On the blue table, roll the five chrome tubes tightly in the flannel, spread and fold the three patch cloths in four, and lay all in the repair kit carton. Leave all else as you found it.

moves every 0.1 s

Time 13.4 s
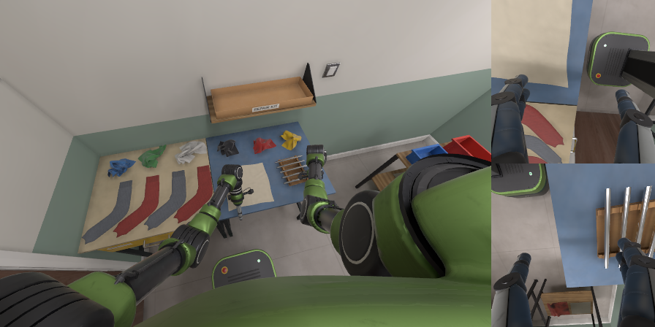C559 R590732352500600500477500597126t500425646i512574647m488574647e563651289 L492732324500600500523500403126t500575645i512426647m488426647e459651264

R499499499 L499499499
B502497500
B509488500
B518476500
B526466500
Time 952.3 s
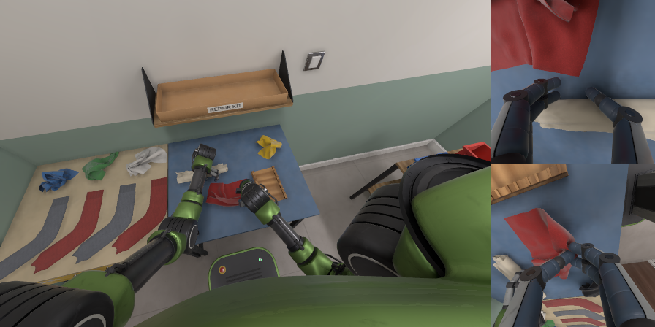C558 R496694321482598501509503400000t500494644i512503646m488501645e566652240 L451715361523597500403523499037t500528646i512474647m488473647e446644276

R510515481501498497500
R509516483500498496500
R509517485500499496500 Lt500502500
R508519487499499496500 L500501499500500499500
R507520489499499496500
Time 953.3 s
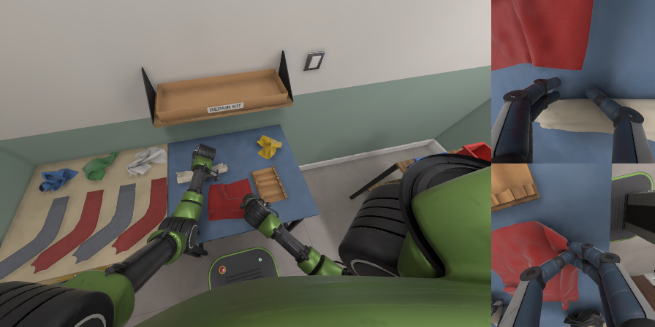C558 R502709312493600499513500401000t500494644i512503646m488501645e573649237 L451715361523597500403523499038t500528645i512474647m488473647e446644276

L500500499
hold
hold
L500497499500501502500t500511500i500491500m500491500
L500493499500503505500t500515500i500488500m500489500
L501488497501505509500t500516500
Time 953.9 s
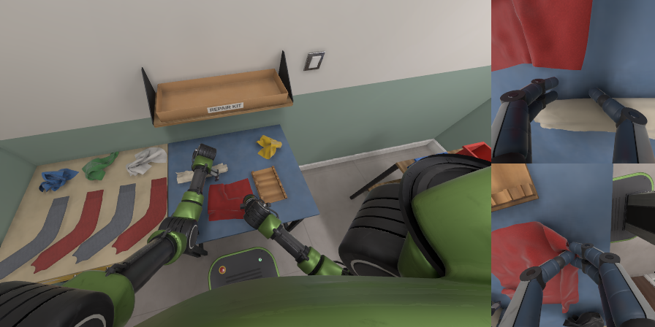C558 R502710311493600499513500401000t500494644i512503646m488501645e573649237 L451714361521598500402521500051t500536645i512468647m488467647e447644276

L502484496501507512500t500505500
L502482493501509515500t500499500
L502482492501511515500t500496500
L502485489501514511500
L501488487501517506500
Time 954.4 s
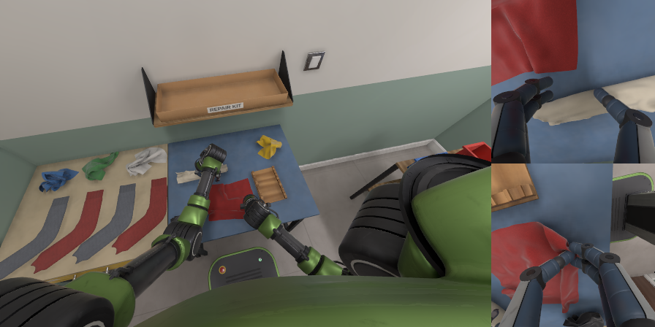C558 R502710311493600499513500401000t500494644i512503646m488501645e573649237 L451708359503600500401503512061t500540645i512462647m488463647e450646272

L500489484500519502500
L500490481500520501500
L500490477500520500500
L501491475500520500500
L501492473500520500500
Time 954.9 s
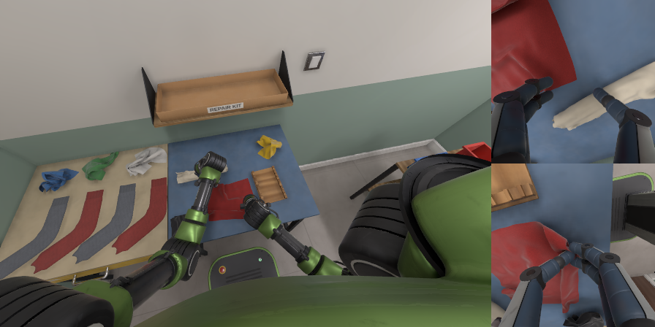C558 R502710311493600499513500401000t500494644i512503646m488501645e573649237 L452703350500600500410500543060t500540645i512462647m488463647e448651259

L502494473500521500500
L502495473500521500500
L502497474500520500500
L502499473500520500500
L503500472500520500500
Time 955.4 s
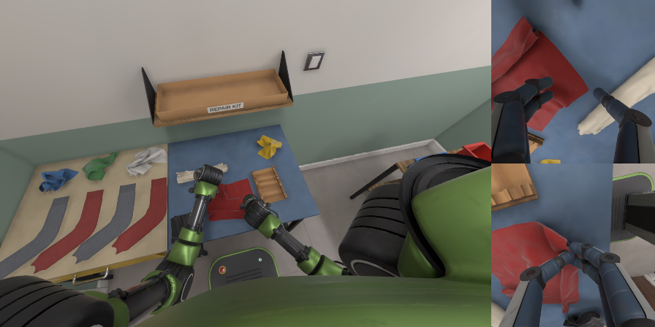C558 R502710312493600499513500401000t500494644i512503646m488501645e573649237 L453701339500600500427500569060t500540645i512462647m488463647e444654244

L503501471500520500500
L504502470500520500500
L504504470500520500500
L504505470500520500500
L504507471500519499500
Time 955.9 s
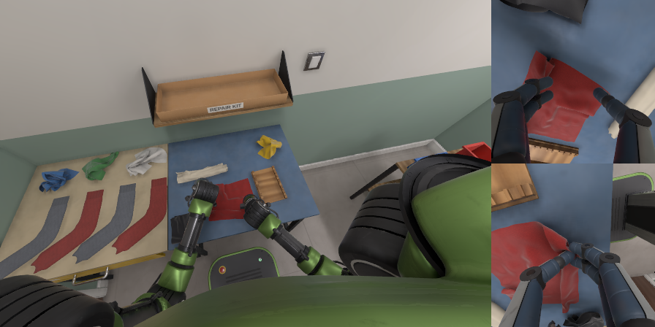C558 R502710312493600499513500401000t500494644i512503646m488501645e573649237 L454702328499600500449500586060t500540645i512462647m488463647e440655228

L505507473500518499500
L504507478500514499500
L503505484500511500500
L501503491
L501501495
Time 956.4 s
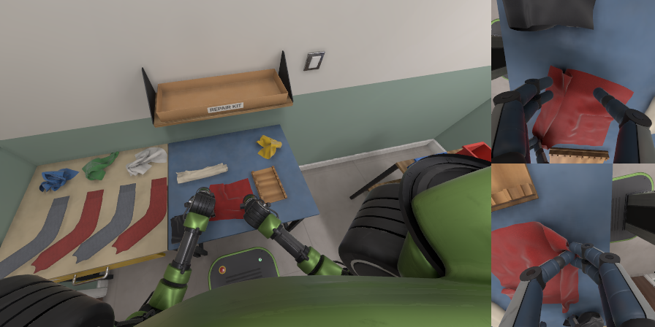C558 R505712313493600499514500401000t500494644i512503646m488501645e576651239 L458707319500600500469500595060t500540645i512462647m488463647e441655219

hold
L500500499
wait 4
L499500500
hold
hold
L500500499
hold
hold
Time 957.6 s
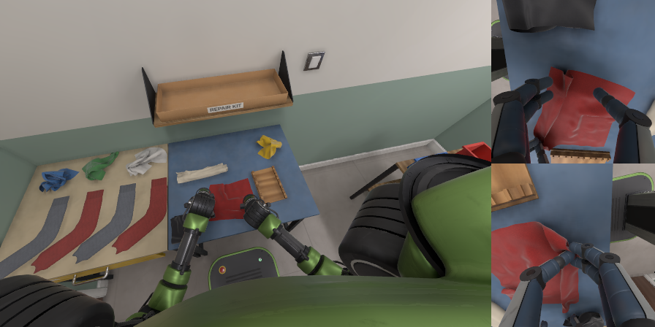C558 R505712312493600499514500401000t500494644i512503646m488501645e576651239 L458707318500600500470500595060t500540645i512462647m488463647e441655218

L504506502500502500500
L507513505499504500500
L506518505
L503519503
L501518500
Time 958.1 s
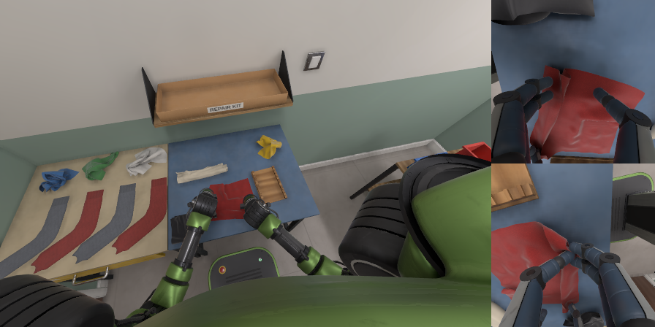C558 R502710312493600499513500401000t500494644i512503646m488501645e573649237 L457712319500600499474501597060t500540645i512462647m488463647e438654220

L500516499
L500513499
L500510499
L500506499
L500503499
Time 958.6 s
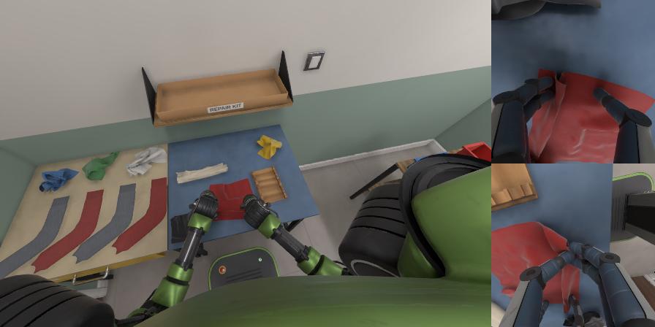C558 R505712312493600499514500401000t500494644i512503646m488501645e576651239 L460718320500600499474501596060t500540645i512462646m488462646e441656221

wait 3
R501500499 L500501498t500508500i500491500m500490500
R502500499 L501501496t500518500i500480500m500479500
R503501498500501499500 L501501495t500527499i500468498m500467498
R504502497 L501501494t500522500i500465496m500465496
R504502496500501499500 L501501495t500514499i500472494m500472494
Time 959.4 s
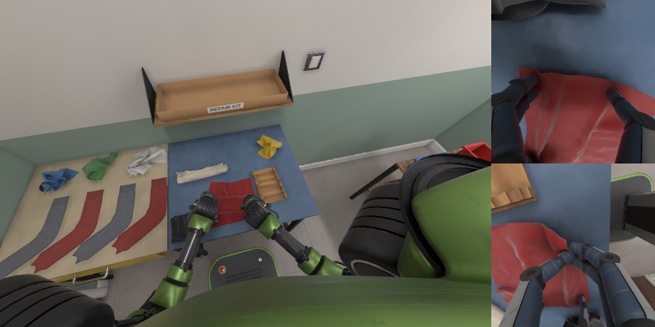C558 R505712312493600499514500401000t500494644i512503646m488501645e576651239 L460719319500600499473501596104t500559646i512439647m488439647e441656220

R505502496500501499500 L501500495t500508500i500495500m500495500
R505502497500501498500 L501500496i500508503m500508503
R505502497500502498500 L501500496t500503500i500511504m500512504
R505502497 L501500496i500507502
R505502496500502499500 L501500495t500499501i500503501m500503501
